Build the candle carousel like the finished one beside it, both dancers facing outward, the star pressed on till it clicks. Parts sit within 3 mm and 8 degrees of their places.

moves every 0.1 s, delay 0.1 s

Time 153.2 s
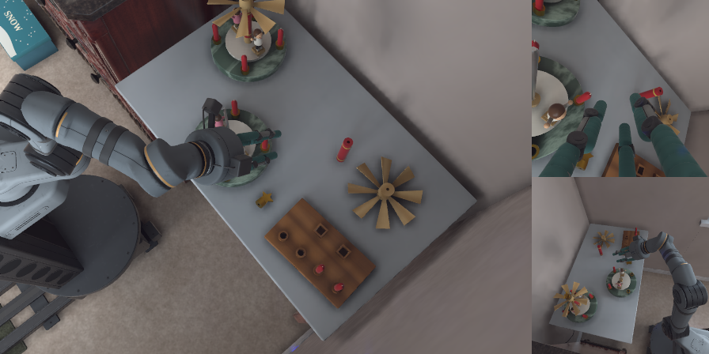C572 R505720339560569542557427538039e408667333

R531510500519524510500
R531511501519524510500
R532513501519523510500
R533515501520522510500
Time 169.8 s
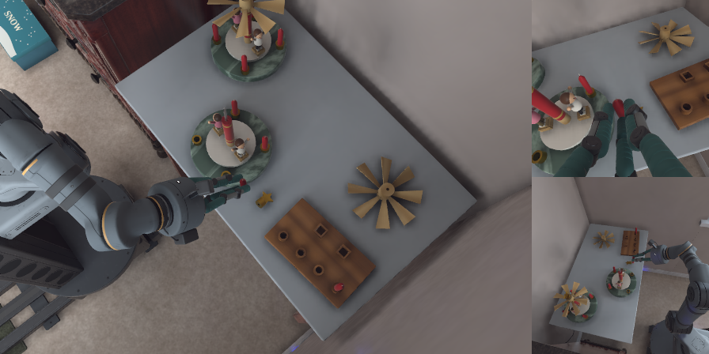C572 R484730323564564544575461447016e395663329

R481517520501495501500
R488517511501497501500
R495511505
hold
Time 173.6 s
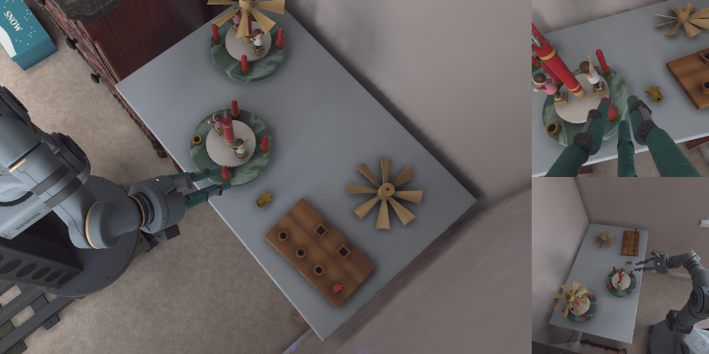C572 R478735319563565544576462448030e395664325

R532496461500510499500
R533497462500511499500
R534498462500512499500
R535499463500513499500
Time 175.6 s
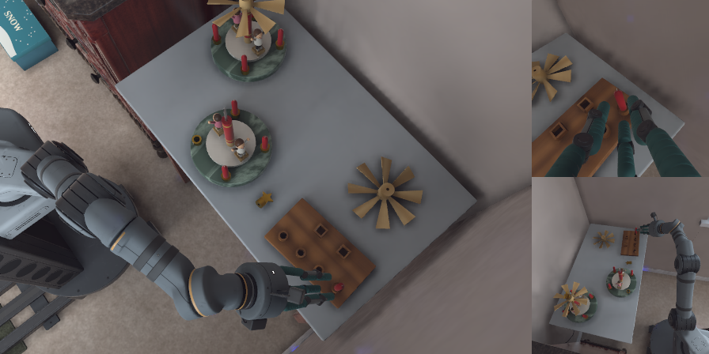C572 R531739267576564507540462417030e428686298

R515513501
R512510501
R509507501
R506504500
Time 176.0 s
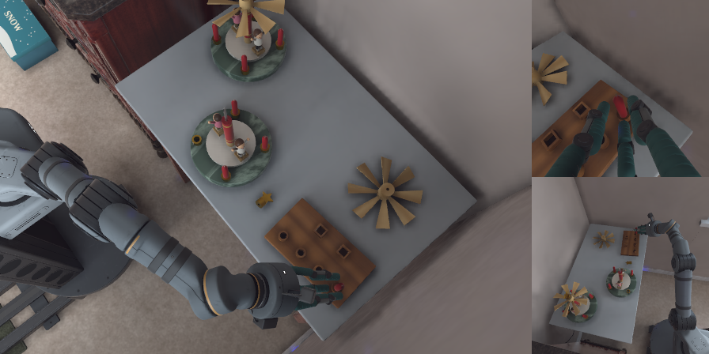C572 R537744267576564507540462417030e433690296

R503503500
R501500500
hold
hold
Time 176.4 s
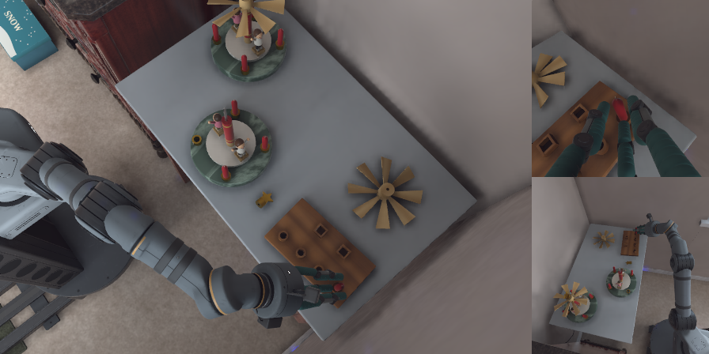C572 R538745267576564507540462417030e434692296

R500500500500500500483
hold
hold
hold
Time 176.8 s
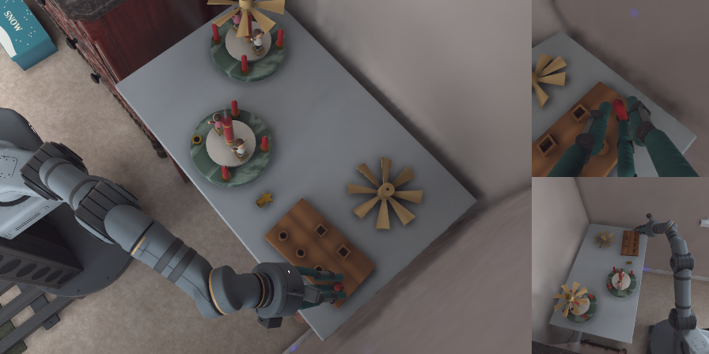C572 R538745268576564507540462417024e434692296

hold
hold
R500500500500500500494
hold
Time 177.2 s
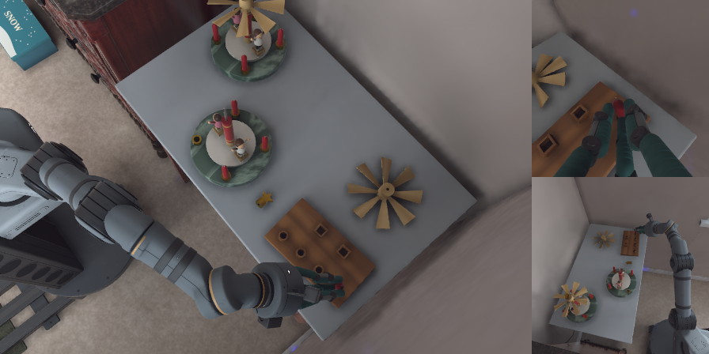C572 R538745268576564507540462417017e434692296

hold
hold
R500498500
R500490500
R498480501
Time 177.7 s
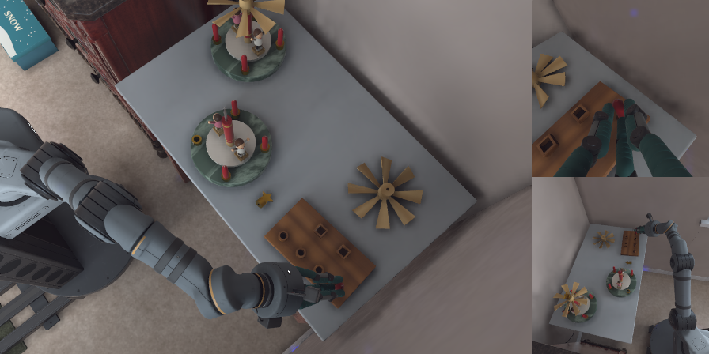C572 R538745268576564507540462417016e434692296

R491472504500498500500
R484470510500496500500
R472477519500494500500
R462486526500492500500
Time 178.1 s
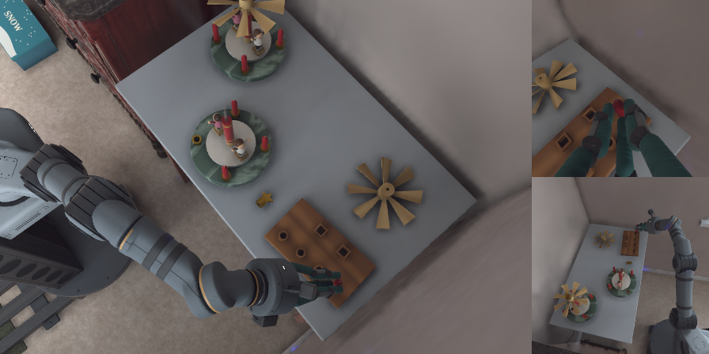C572 R535733269576564509542461418016e430687297

R458491529500491501500
R457494531500489501500
R457497532501487501500
R457498533501486502500
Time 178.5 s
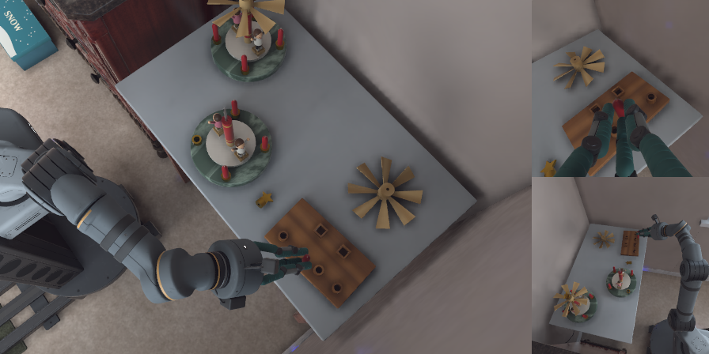C572 R515728283575563520553460425016e414672308

R458499533501486502500
R459500534501486501500
R459501535500485501500
R460501536500484501500
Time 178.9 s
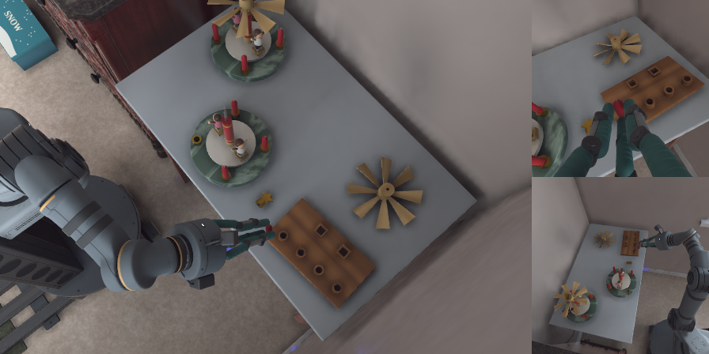C572 R499727296570563533565461435016e406668313

R462501537501484501500
R463502538501485502500
R464503540500485502500e482494511
R465503542500485501500
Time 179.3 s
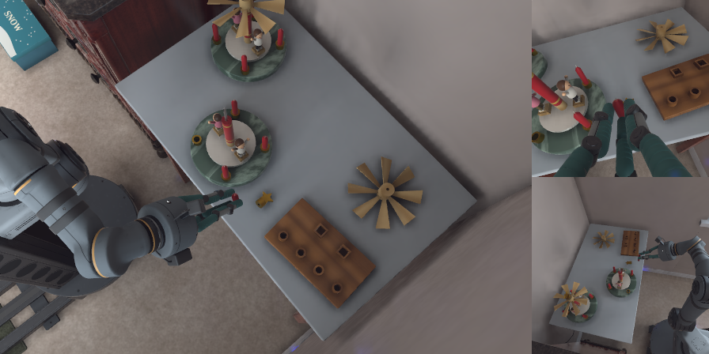C572 R482727312561564547578461451016e397664319

R467504542501486501500
R469505544501487501500
R473506546500487501500
R477508547500488501500
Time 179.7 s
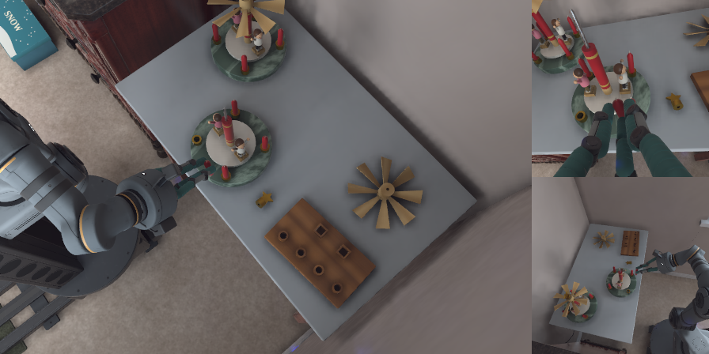C572 R468729331551564558586461467016e389663327

R484511542500491501500
R490513535500493500500
R494515524501495500500
R497515514500497500500
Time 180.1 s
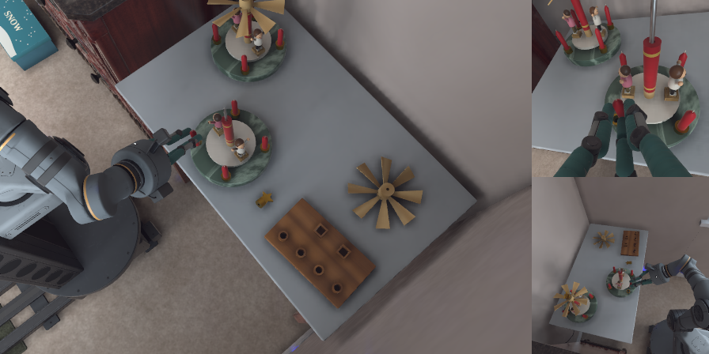C572 R460733349542564564590461480016e385662334

R500509506
R500503502
hold
hold
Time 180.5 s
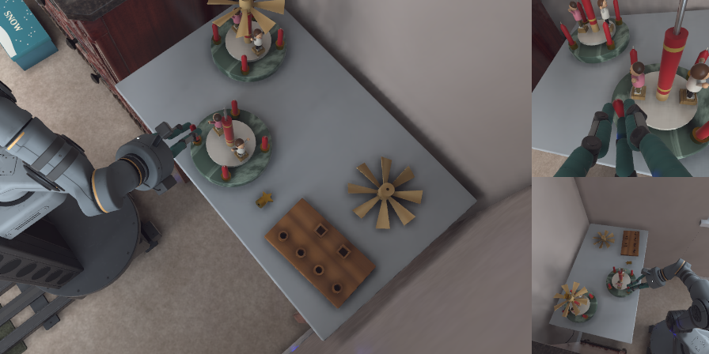C572 R459738353540564565590461482016e387662335

hold
R500500499501500501500
R500501499502500501500
R500502499
R500504500
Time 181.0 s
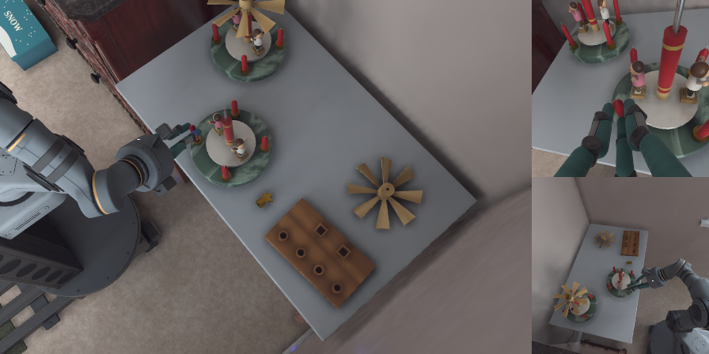C572 R459738353540563566591462481016e387662334

R500505500
R500505500
R500505500
R500505500
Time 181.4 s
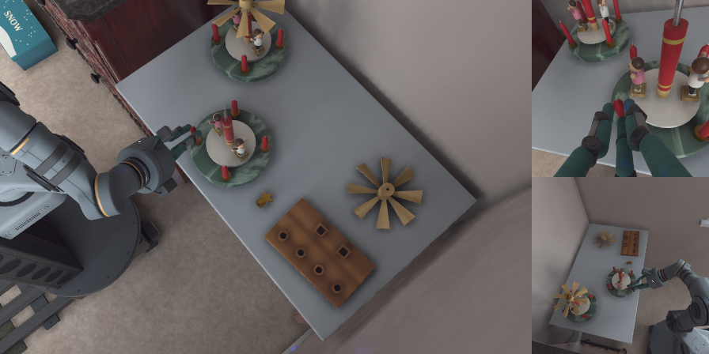C572 R459740353540563566591462481016e388662333

R501506500
R501506500
R500506500
R500506500
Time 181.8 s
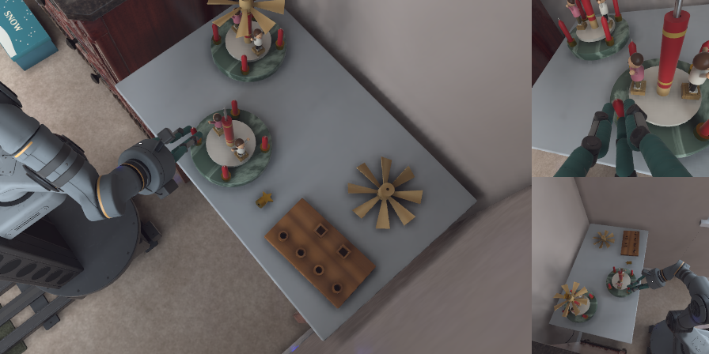C572 R459741353540563567591462481016e390662332

hold
hold
R500500500500500500500
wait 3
R500500500500500500534
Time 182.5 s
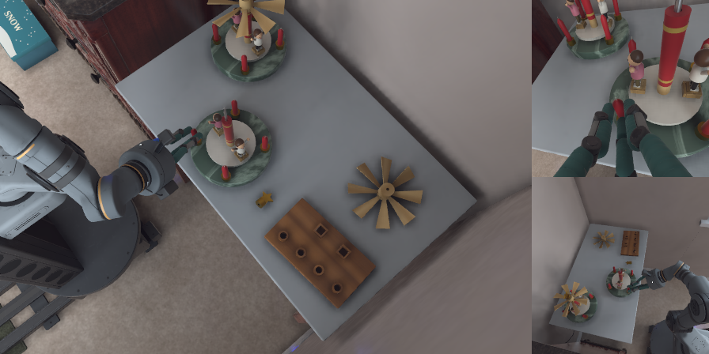C572 R459742353540563567591462481016e390663332

hold
hold
hold
hold
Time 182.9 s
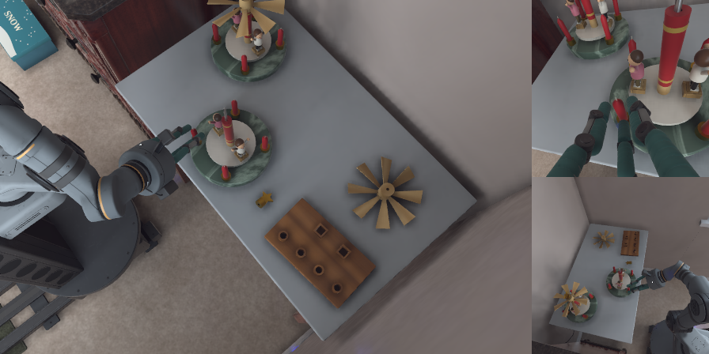C572 R459742353540563567591462481031e390663332

hold
hold
hold
hold
R498494495
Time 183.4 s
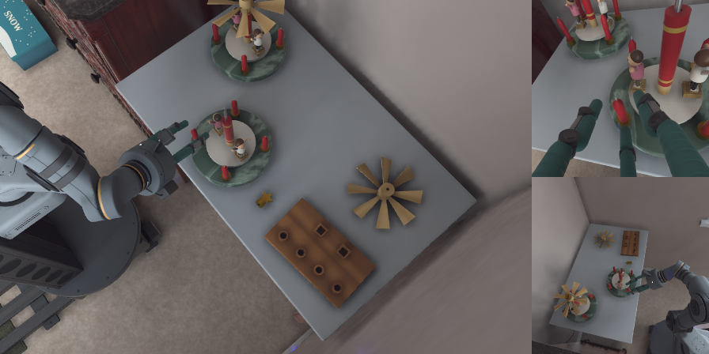C572 R459742353540563567591462481051e390663332

R495486489
R499477483499500498500
R508471480499500495500
R521470479498500493500
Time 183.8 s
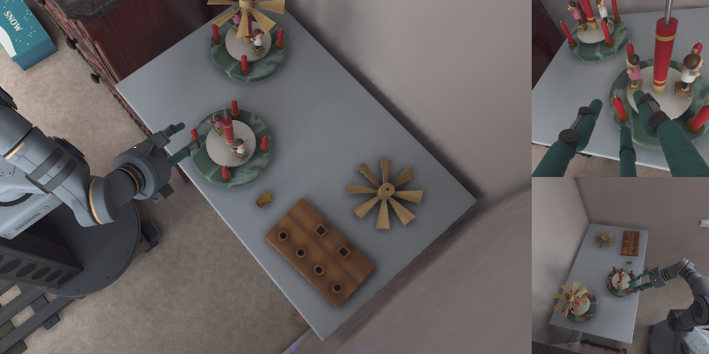C572 R458737348541563566590461481051e387662332

R532471479497500492500
R540476481497499491500
R545481482497500490500
R548488483496501489500
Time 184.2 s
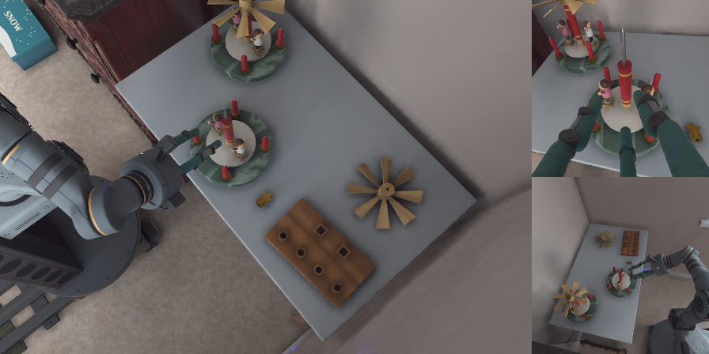C572 R471724339548561564585450484051e391663327

R549493485495502488500
R550498486494502487500
R551502487494502487500
R551506487493503487500
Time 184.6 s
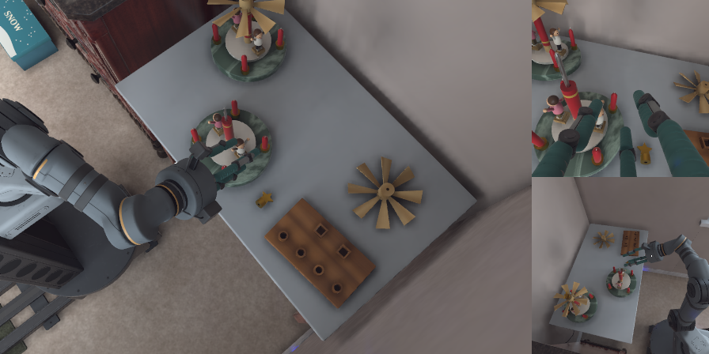C572 R495721332559556558574434489051e406666320

R551509488492503488500
R550512489492503488500
R550515489491504488500
R549517490491504489500
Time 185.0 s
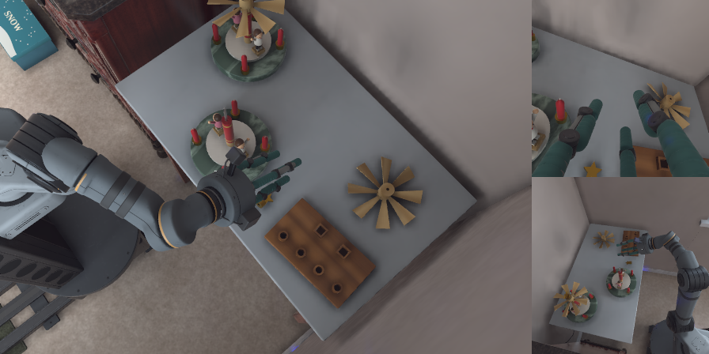C572 R517725326569551551562422495051e418672317

R548518491491504490500
R548519491491504490500
R548521492491504491500
R547523494492504492500
